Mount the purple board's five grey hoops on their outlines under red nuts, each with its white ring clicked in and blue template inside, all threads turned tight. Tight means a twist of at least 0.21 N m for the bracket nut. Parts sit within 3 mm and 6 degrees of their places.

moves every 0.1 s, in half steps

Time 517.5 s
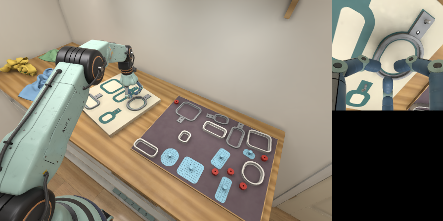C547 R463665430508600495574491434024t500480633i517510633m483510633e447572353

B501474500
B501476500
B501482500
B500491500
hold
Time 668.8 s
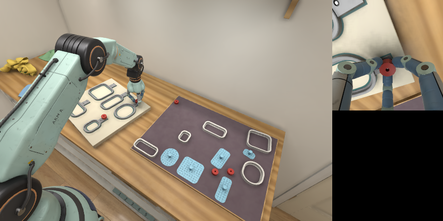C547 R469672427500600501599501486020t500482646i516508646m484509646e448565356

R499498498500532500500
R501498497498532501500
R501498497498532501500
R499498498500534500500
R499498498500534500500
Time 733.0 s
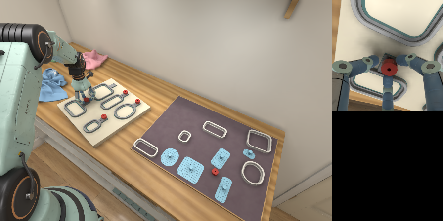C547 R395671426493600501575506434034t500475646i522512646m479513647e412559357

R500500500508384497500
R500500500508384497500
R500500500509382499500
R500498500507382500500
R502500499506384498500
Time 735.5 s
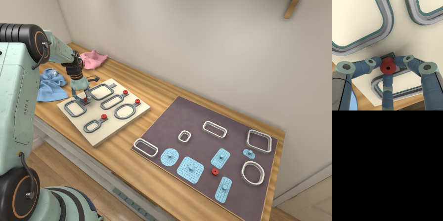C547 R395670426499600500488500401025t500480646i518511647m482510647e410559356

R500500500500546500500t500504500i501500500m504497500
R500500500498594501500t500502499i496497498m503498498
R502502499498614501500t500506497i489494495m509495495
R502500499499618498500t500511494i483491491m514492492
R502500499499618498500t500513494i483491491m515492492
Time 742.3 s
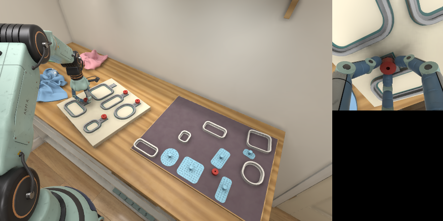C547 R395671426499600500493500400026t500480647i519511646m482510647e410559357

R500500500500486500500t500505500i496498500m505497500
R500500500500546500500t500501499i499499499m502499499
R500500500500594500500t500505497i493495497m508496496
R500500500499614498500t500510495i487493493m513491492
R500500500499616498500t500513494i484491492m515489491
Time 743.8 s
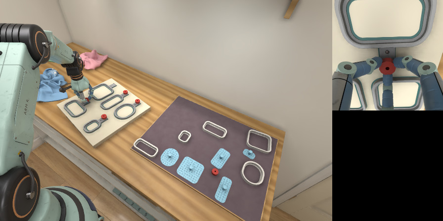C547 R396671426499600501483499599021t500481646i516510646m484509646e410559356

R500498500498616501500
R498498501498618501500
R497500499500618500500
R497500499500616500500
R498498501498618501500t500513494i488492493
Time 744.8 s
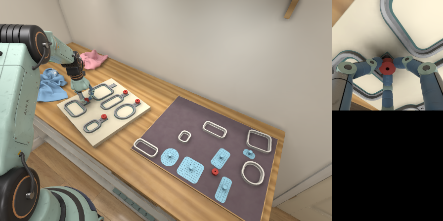C547 R396671426499600500588501452021t500482646i516510646m484509646e410559357

R498500501500618500500
R498500501500610500500i488490493m514487491
R498498501500568500500
R498498501500524500500
hold
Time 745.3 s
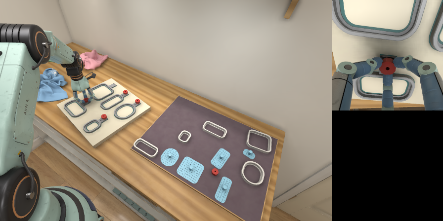C547 R396671426499600500541501409021t500482646i516510646m484509646e410559356

hold
Rt500510496i491493495m510490494
Rt500503499i497498499m503497499
Rt500499500i501500500m499501500
Rt500497500i502501500m497501500
Rt500495500i504502500m496502500
hold
Rm498501500
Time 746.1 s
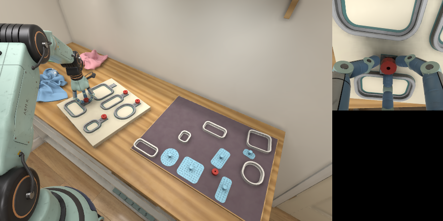C547 R395671426499600500541501409031t500476647i520513646m480512647e410559356

Ri501500500m498501500
R502502499500492500500t500499500
R502502499500450500500i501500500
R500500500500406500500t500499500m499500500
R500498500502386499500
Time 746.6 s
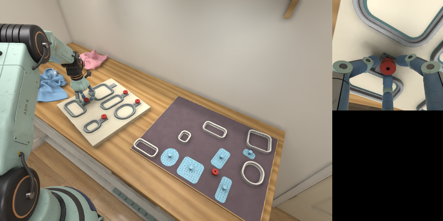C547 R395671426499600500579501438034t500475647i522513646m479513647e410559357

R500500500503382501500
R500500500501382502500
R500500500500382500500
R501500502502382499500
R500500500500384500500
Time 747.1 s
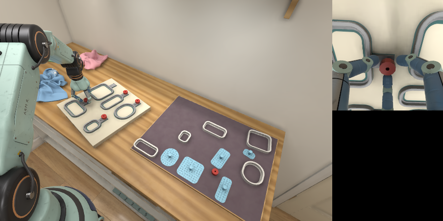C547 R396671426499600500589500545034t500475647i522513646m478512647e410559356

R500500500500384500500
R500500500501384502500
R500500500501382502500
R500500500502382499500
R500500500502382499500
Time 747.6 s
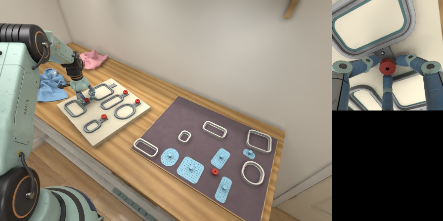C547 R395671426499600500499500600034t500475647i522513646m478512647e410559356

R500500500500382500500
R500500500500382500500
R500500500500382500500
R500500500502382499500
R500500500503382501500
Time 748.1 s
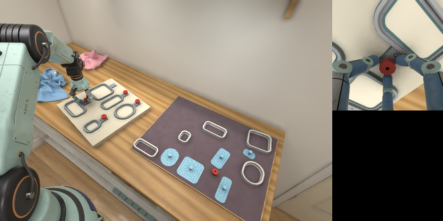C547 R396671426499600500410499543034t500475647i522513646m478512647e410559357

R500500500501382502500
R500500500500382500500
R500500500502382499500
R500500500502384499500
R500500500502382499500
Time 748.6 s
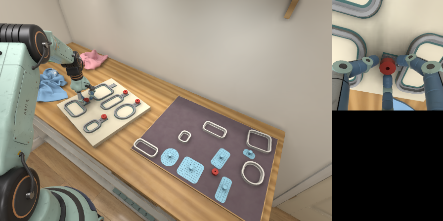C547 R396671426499600500422500437034t500475647i522513646m478512647e410559356

R500500500500382500500t500505500i496498500m504498500
R500500500500382500500
R500500500501392502500t500505500m504498500
R500500500501432502500t500505500i496498500m504497500
R500500500502486499500t500501500i496497500m504497500
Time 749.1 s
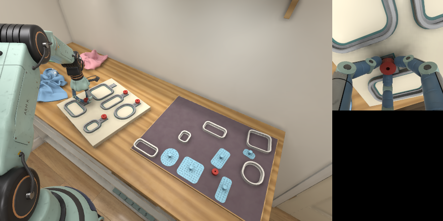C547 R396671426499600500496500400024t500480647i518511647m482510647e410559357

R500500500500546500500m505497500
R500500500500594500500t500505498i495497498m506497497
R500500500499614498500t500511495i488495494m511493493
R498500501498618501500t500515493i483493490m516489489
R498500501498618501500
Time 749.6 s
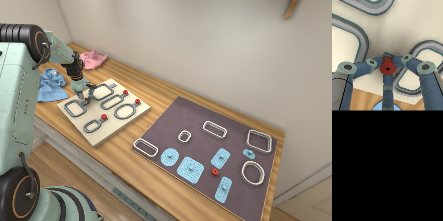C547 R396671426499600500418499443021t500482646i517508646m485510646e410559357

R498500501500618500500t500513494m515489491
R498498501500616500500i483495492
R498498501498618501500m514489491
R498498501498618501500
R498498501500618500500
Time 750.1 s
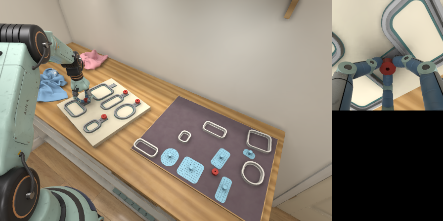C547 R396671426499600500412499548021t500482646i517508646m484509646e410559357

R498498501500618500500
R498498501498618501500
R499500503498618501500
R501500502500618500500
R500498500500618500500
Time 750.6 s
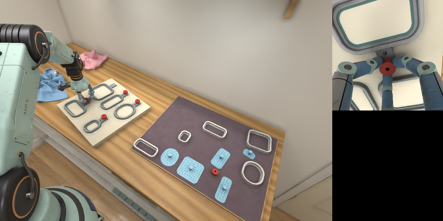C547 R395671426499600500505500600021t500482646i516509646m484509646e410559357

R500498500498618501500
R501500502498618501500
R501500502500618500500
R500498500500618500500
R500498500500618500500i484495492
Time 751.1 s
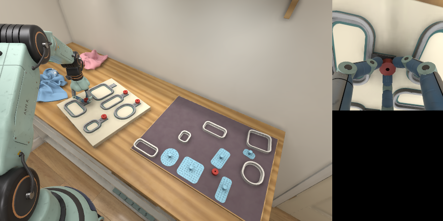C547 R395671426499600500592501538021t500482646i516509646m483509646e410559357

R500500500500618500500
R500500500498616501500
R500498500498616501500
R500500500499618498500
R499500498499618498500
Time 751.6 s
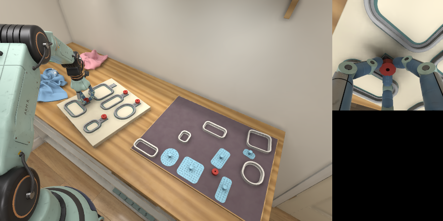C547 R396672426499600500575501434021t500482646i516510646m483510646e410560357

R499498498500610500500
R499500498500568500500
R499500498500524500500
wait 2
Rt500509496i488496494m513491493
Rt500503499i496499498m504497498
Rt500499500i501500500m499501500
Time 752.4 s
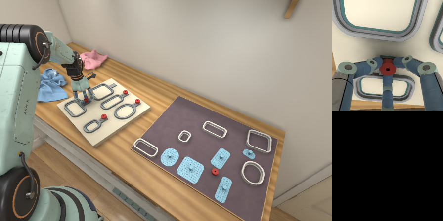C547 R396671426499600501542501409022t500482646i517510646m483510646e410559357

Rt500497500i502501500m497502500
Rt500495500i504502500m496502500
hold
Ri502502500
Rt500498500
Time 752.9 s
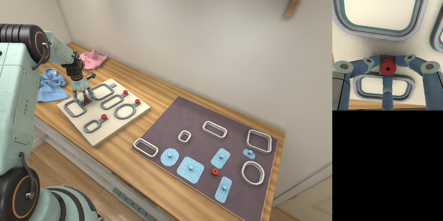C547 R395672426499600500542501409032t500476646i521512646m479512646e410559357

R500498500500492500500i501501500
R500498500500452500500
R500500500500408500500t500499500
R500502500500388500500m499501500
R500500500500384500500
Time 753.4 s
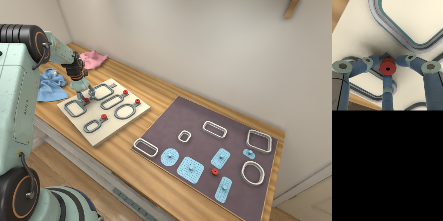C547 R395671426499600500590501457034t500475646i521513646m478512647e410559357

R500500500501384502500
R500500500501382502500
R500500500502382499500
R500500500502384499500
R500500500501384502500
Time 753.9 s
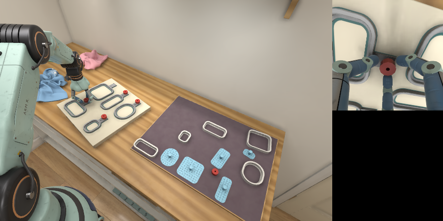C547 R395671426499600500578500563034t500475646i521513646m478513647e410559357

R501500502501384502500
R501500502500384500500
R500500500502382499500
R499500498502382499500
R500500500500384500500
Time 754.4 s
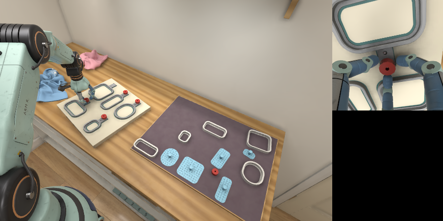C547 R395671426499600500478499598034t500475646i521513646m478513647e410559357

R500500500500382500500
R500500500500382500500
R500500500500384500500
R500500500503384501500
R500500500503384501500
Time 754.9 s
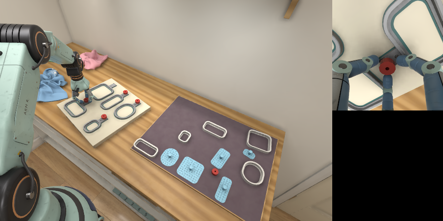C547 R395671426499600501403499524034t500475646i521513646m478513647e410559357

R500500500502382499500
R500500500500382500500
R500500500500382500500
R500500500502384499500
R500500500502384499500t500505500i497498500m504497500
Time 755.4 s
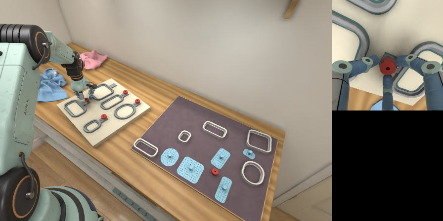C547 R395671426499600500436500423034t500475646i521513646m478513647e410559357

R500500500500384500500
R500500500500392500500
R500500500501432502500t500505500i497498500m505498500
R500500500501486502500t500505500i497498500m504498500
R500500500500546500500t500499500i497498500m504498500
